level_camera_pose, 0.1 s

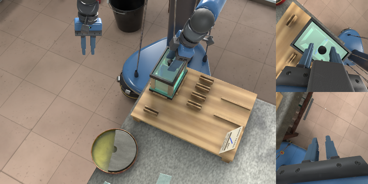R -215 911 741, -12 93 -35, -97 -19 -15, 22. L 97 917 683, -37 93 -1, -3 0 100, 46. Base. Camera 1091, -3 85 52, 100 3 0
R446728435488593465403481485022 L524729421463593499497500600046 B500500500

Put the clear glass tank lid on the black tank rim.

hold
